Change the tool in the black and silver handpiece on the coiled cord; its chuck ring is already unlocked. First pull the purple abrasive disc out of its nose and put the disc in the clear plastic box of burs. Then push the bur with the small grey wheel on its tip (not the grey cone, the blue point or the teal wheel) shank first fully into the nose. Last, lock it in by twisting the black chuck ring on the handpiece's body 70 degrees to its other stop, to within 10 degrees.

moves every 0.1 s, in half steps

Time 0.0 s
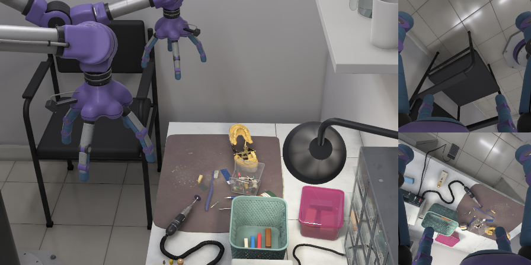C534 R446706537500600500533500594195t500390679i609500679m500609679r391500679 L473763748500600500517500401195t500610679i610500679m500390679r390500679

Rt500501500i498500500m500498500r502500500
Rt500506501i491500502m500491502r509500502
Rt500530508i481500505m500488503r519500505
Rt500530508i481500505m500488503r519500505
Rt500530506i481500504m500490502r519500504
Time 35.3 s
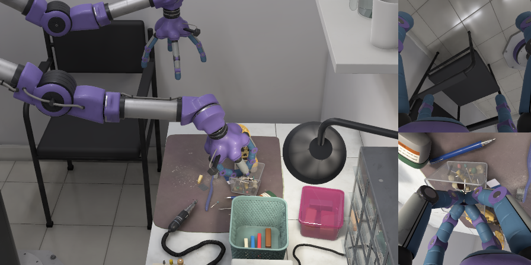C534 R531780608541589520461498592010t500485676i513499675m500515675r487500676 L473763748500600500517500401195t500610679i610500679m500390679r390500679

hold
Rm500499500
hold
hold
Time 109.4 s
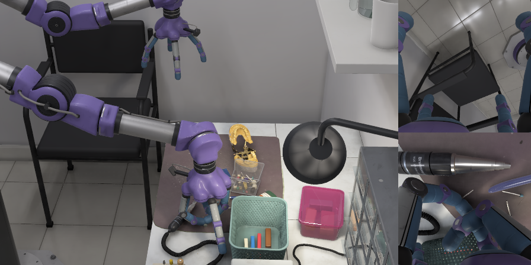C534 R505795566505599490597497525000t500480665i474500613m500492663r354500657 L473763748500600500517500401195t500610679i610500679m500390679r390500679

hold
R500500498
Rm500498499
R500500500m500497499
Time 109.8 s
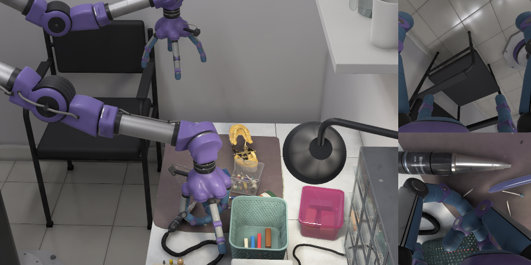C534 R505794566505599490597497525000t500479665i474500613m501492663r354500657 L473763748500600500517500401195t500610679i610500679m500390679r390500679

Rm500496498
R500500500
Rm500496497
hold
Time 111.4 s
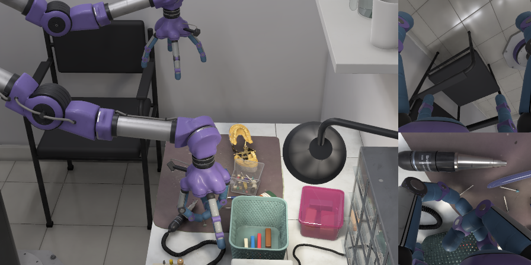C534 R504790566505599490597497525000t500476667i474500613m501491664r354500657 L473763748500600500517500401195t500610679i610500679m500390679r390500679

R498490498
R498494498
R498496500
hold
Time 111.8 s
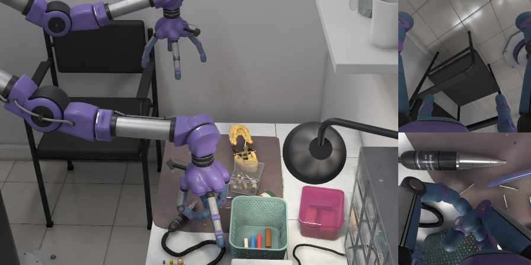C534 R504789566505599490597497525000t500476667i474500613m501491664r354500657 L473763748500600500517500401195t500610679i610500679m500390679r390500679

hold
hold
R498492500
R496482498498500502500
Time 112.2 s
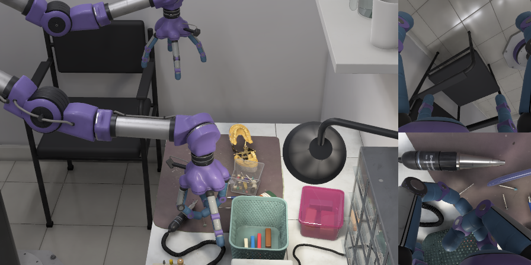C534 R504787566505599490597497525000t500476667i474500613m501491664r354500657 L473763748500600500517500401195t500610679i610500679m500390679r390500679

R494466497
R492454497496500502500
R489448495496502502500
R490450497496502502500
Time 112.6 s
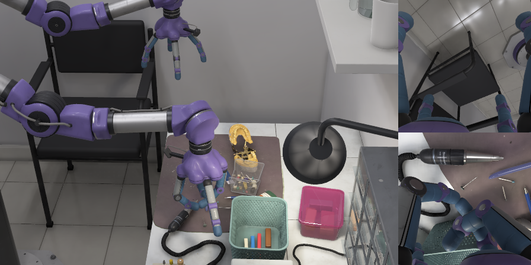C534 R502778565504599487597499524000t500476667i474500613m501491664r354500657 L473763748500600500517500401195t500610679i610500679m500390679r390500679

R492462497496500502500
R494474499
R498488500
R500498500500500502500
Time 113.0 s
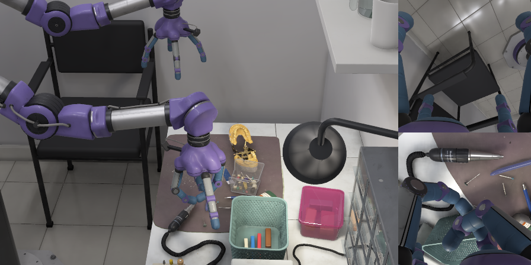C534 R501773565503599486597500525000t500476667i474500613m501491664r354500657 L473763748500600500517500401195t500610679i610500679m500390679r390500679

hold
hold
Rt500508496i514500531m500510499
Rt500496496i577500571m499534500
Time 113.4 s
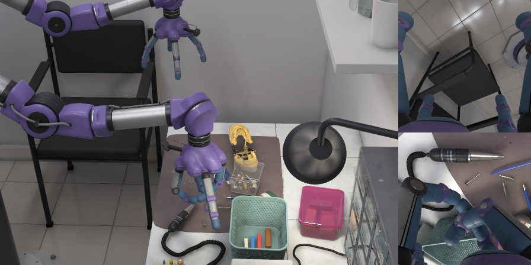C534 R501773565503599486597501525000t500479665i480500632m501496663r354500657 L473763748500600500517500401195t500610679i610500679m500390679r390500679

Rt500490498i656500548m499539499
Ri656500510
hold
hold
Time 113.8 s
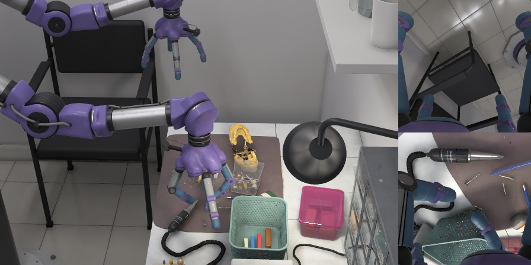C534 R501773565503599486597501525043t500468664i640500663m500531663r354500657 L473763748500600500517500401195t500610679i610500679m500390679r390500679

Rt500501497m500501500
Rt500500499i504500497
Rt500500499
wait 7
Ri503500497
Ri487500510
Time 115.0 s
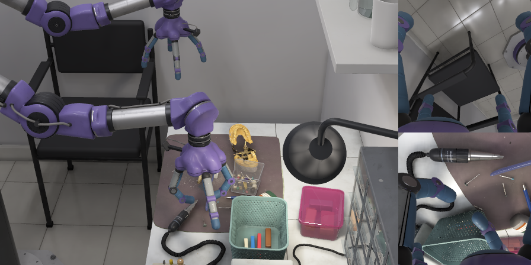C534 R501773565503599486597501525044t500469663i647500657m500532663r354500657 L473763748500600500517500401195t500610679i610500679m500390679r390500679

Ri484500513
Ri484500512
Ri483500511
Ri482500510
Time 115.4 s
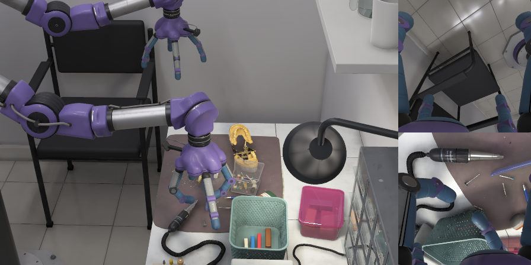C534 R501773565503599486597501525044t500469663i626500673m500532663r354500657 L473763748500600500517500401195t500610679i610500679m500390679r390500679

Ri482500509
Ri481500508
Ri481500507
Ri481500506
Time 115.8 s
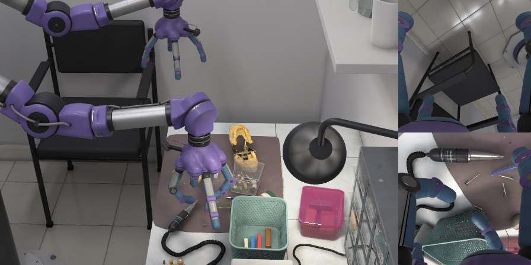C534 R501773565503599486597501525044t500469663i602500683m500532663r354500657 L473763748500600500517500401195t500610679i610500679m500390679r390500679

Ri481500505
Ri480500504
Ri493500501
R500506500i493500501
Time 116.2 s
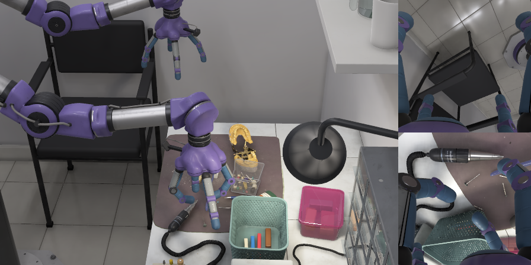C534 R501773565503599486597501525044t500469663i584500687m500532663r354500657 L473763748500600500517500401195t500610679i610500679m500390679r390500679

R500516500i493500501
R502530500
R504538500i493500501
R504542500i493500501
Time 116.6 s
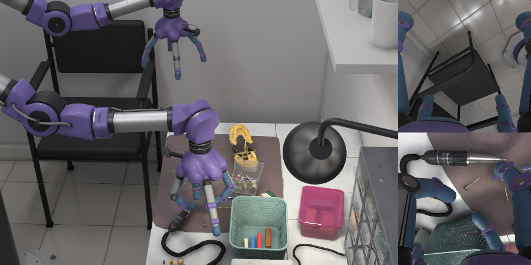C534 R501780565502599486597501525044t500469663i576500688m500532663r354500657 L473763748500600500517500401195t500610679i610500679m500390679r390500679

R502542500i492500500
R502534500i492500500
R502522500i493500500
R502510500i493500500
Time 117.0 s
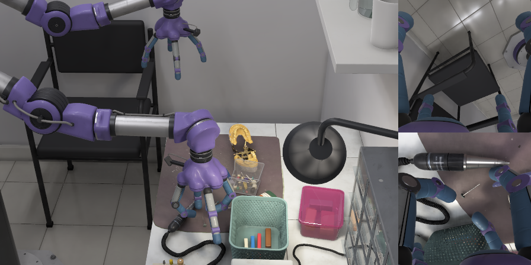C534 R501786565502599486597501525044t500469663i567500688m500532663r354500657 L473763748500600500517500401195t500610679i610500679m500390679r390500679

Ri493500500
Ri493500500
Ri493500500
Ri493500499
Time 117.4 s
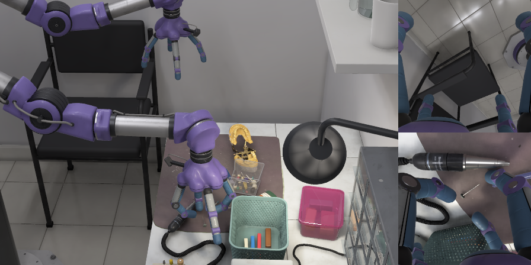C534 R502786565503599486597501525044t500469663i559500688m500532663r354500657 L473763748500600500517500401195t500610679i610500679m500390679r390500679

Ri493500499
Ri493500499
Ri493500499
Ri493500499
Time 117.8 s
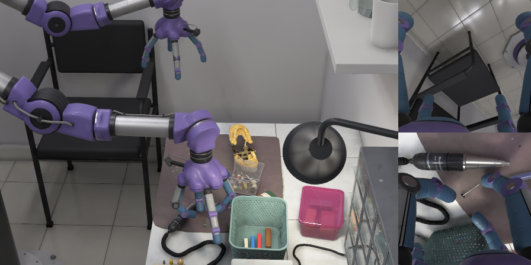C534 R502786565503599486597501525044t500469663i550500687m500532663r354500657 L473763748500600500517500401195t500610679i610500679m500390679r390500679

Ri493500499
Ri493500499
Ri493500498
Ri493500498
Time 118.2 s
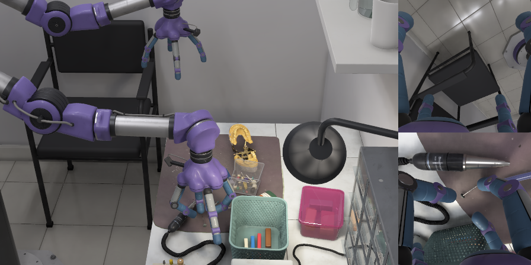C534 R502786565503599486597501525043t500469663i542500685m500532663r354500657 L473763748500600500517500401195t500610679i610500679m500390679r390500679

Ri493500498
Ri493500498
Ri493500498
Ri493500498
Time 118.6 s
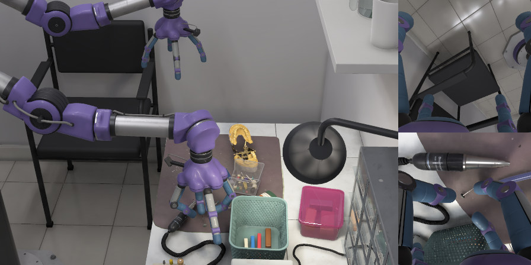C534 R502786565503599486597501525044t500469663i534500683m500532663r354500657 L473763748500600500517500401195t500610679i610500679m500390679r390500679

Ri493500498
Ri493500498
Ri493500497
Ri493500497
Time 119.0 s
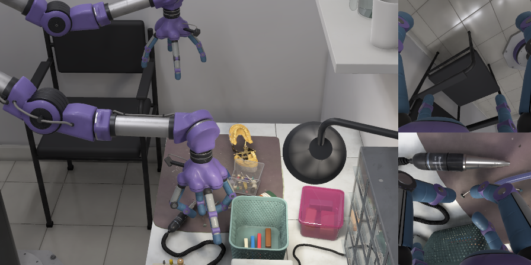C534 R502786565503599486597501525044t500469663i525500680m500532663r354500657 L473763748500600500517500401195t500610679i610500679m500390679r390500679

Ri493500497
Ri493500497
Ri494500497
Ri494500497
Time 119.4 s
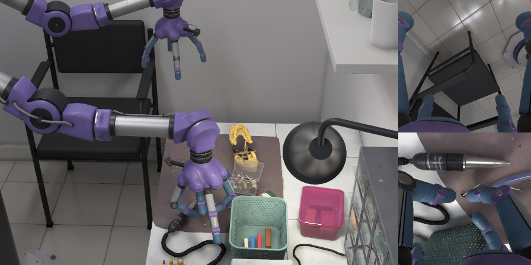C534 R502786565503599486597501525044t500469663i518500677m500532663r354500657 L473763748500600500517500401195t500610679i610500679m500390679r390500679

Ri494500497
Ri494500497
Ri494500496
Ri497500500
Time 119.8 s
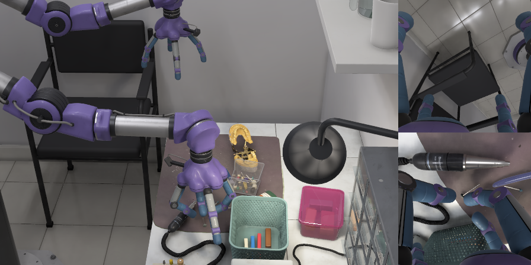C534 R502786565503599486597501525044t500469663i511500673m500532663r354500657 L473763748500600500517500401195t500610679i610500679m500390679r390500679

Ri494500496
Ri494500496
Ri494500496
Ri494500496
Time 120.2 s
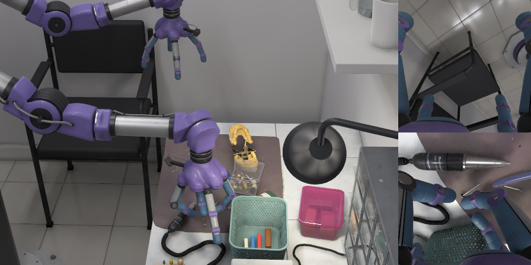C534 R502786565503599486597501525044t500469663i504500669m500532663r354500657 L473763748500600500517500401195t500610679i610500679m500390679r390500679

Ri494500496
Ri494500496
Ri494500496
Ri495500496
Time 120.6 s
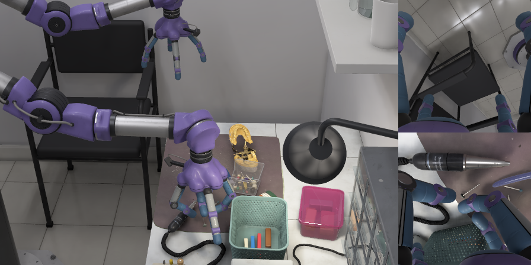C534 R502786565503599486597501525044t500469663i497500664m500532663r354500657 L473763748500600500517500401195t500610679i610500679m500390679r390500679

Ri495500495
Ri495500495
Ri495500495
Ri495500495
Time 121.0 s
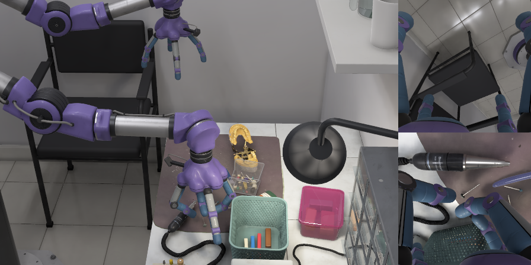C534 R502786565503599486597501525044t500469663i491500659m500532663r354500657 L473763748500600500517500401195t500610679i610500679m500390679r390500679

Ri495500495
Ri495500495
Ri495500495
Ri495500495
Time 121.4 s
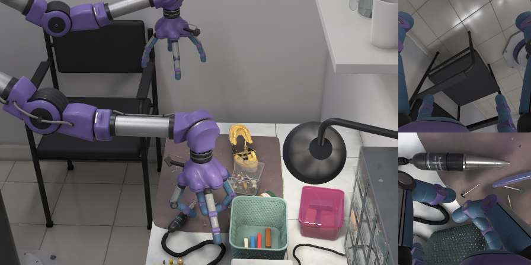C534 R502786565503599486597501525044t500469663i486500653m500532663r354500657 L473763748500600500517500401195t500610679i610500679m500390679r390500679

Ri496500495
Ri496500495
Ri496500495
Ri496500495
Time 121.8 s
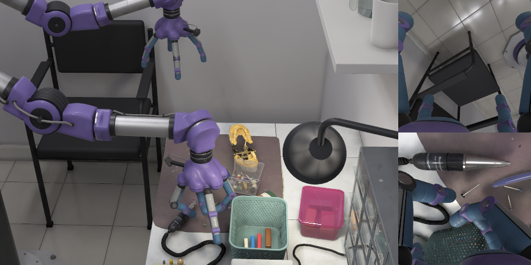C534 R502786565503599486597501525044t500469663i481500647m500532663r354500657 L473763748500600500517500401195t500610679i610500679m500390679r390500679

Ri496500495
Ri496500495
Ri496500494
Ri496500494
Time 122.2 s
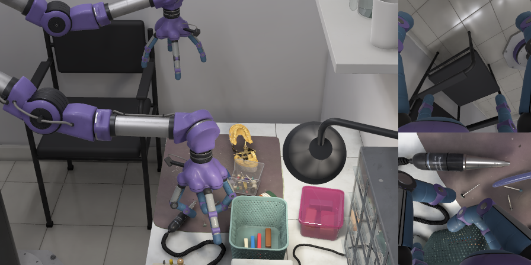C534 R502786565503599486597501525044t500469663i476500640m500532663r354500657 L473763748500600500517500401195t500610679i610500679m500390679r390500679

hold
Ri498500496
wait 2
Ri500500498
Ri500500498
Rt500501502i501500499m500497501
Rt500503503i499500497
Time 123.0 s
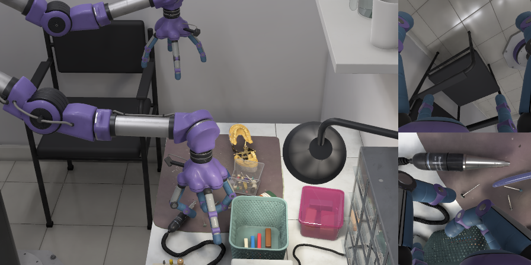C534 R502786565503599486597501525043t500469663i474500634m500531663r354500657 L473763748500600500517500401195t500610679i610500679m500390679r390500679

Rt500505501i499500497m500495498
Rt500505500i499500497m500495497
Rt500505500i500500497m500495497
Rt500505500m500495497
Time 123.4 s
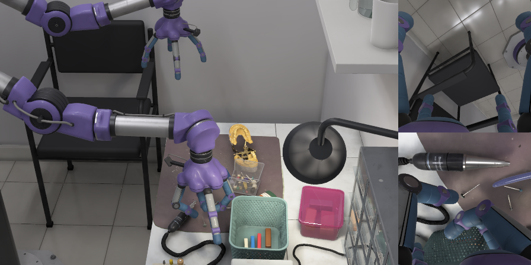C534 R502786565503599486597501525031t500475665i473500630m500526661r354500657 L473763748500600500517500401195t500610679i610500679m500390679r390500679

Rt500505500i500500498m500495497
Rt500505500i500500497m500495497
Rt500506498m500495496
Rt500507498i500500497m500495497
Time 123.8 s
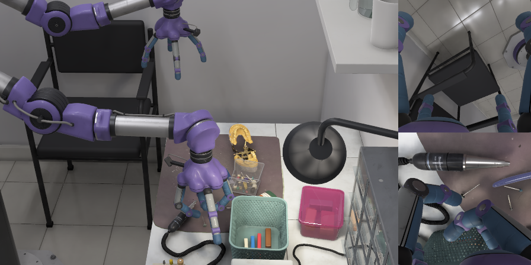C534 R502786565503599486597501525019t500481665i473500627m500520657r354500657 L473763748500600500517500401195t500610679i610500679m500390679r390500679

Rt500507497i500500497m500495496
Rt500506497m500495496
Rt500506497i500500497m500495496
Rt500508495m500497500
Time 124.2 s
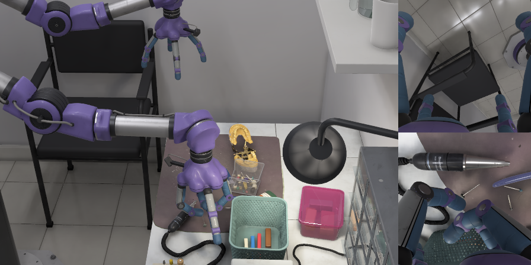C534 R502786565503599486597501525005t500490661i473500624m500514652r354500657 L473763748500600500517500401195t500610679i610500679m500390679r390500679

Rt500508494i500500497m500497500
Rt500507495m500497500
Rt500506496i500500497m500497500
Rt500506497
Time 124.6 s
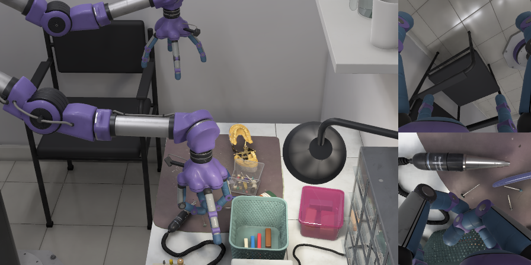C534 R502786565503599486597501525000t500497657i473500621m500512654r354500657 L473763748500600500517500401195t500610679i610500679m500390679r390500679

Ri500500498m500497500
Rt500506496i500500498m500497500
Rt500506495i500500498m500497500
Rt500508494i500500498m500497500
Ri500500498m500497500
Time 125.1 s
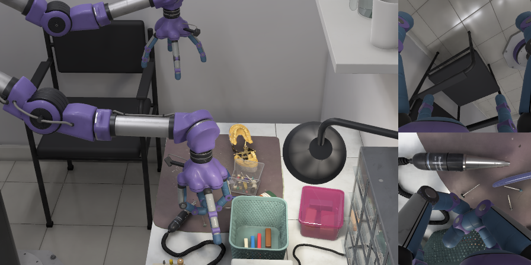C534 R502786565503599486597501525000t500499659i473500618m500514656r354500657 L473763748500600500517500401195t500610679i610500679m500390679r390500679

Ri500500498m500497500
Rt500508493i500500498m500497500
Rt500508492m500497500
Rt500502498m500499500
R498504500498502500500t500502498m500499500
R498508500
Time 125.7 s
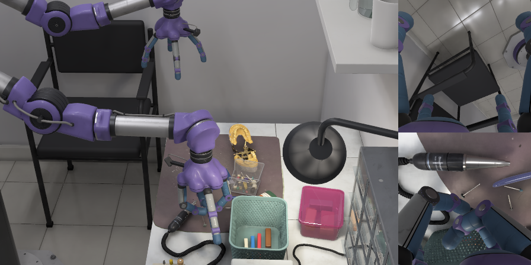C534 R501786565503599485597501524000t500499660i473500616m500514658r354500657 L473763748500600500517500401195t500610679i610500679m500390679r390500679

R496516500496504498500t500502499
R496520500494506497500
R494524501494508497500
R494524501494506499500m500499500
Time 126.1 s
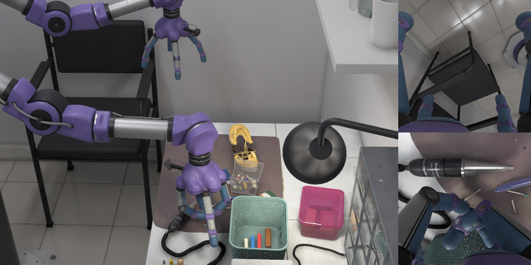C534 R501790565503598482598500520000t500499661i473500616m500515658r354500657 L473763748500600500517500401195t500610679i610500679m500390679r390500679

R496520500496504498500
R498512500498504498500m500499500
Rm500499500
R500502500498500500500
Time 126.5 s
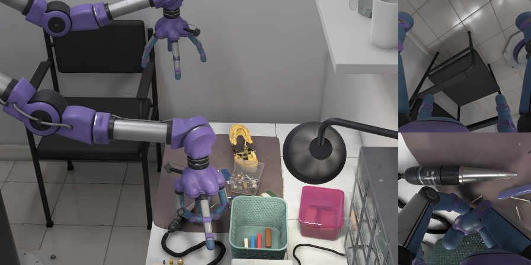C534 R500793565503598480598500517000t500498661i473500616m500515659r354500657 L473763748500600500517500401195t500610679i610500679m500390679r390500679

Rt500502499
hold
hold
R500500500500500502500m500499500
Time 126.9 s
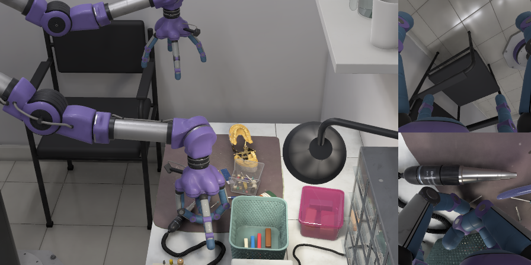C534 R500793565503598479598500518000t500499662i473500616m500515659r354500657 L473763748500600500517500401195t500610679i610500679m500390679r390500679

R500502500500500504500t500502498
R502504500500500504500m500499500
R500506500498500504500m500499500
R500506500
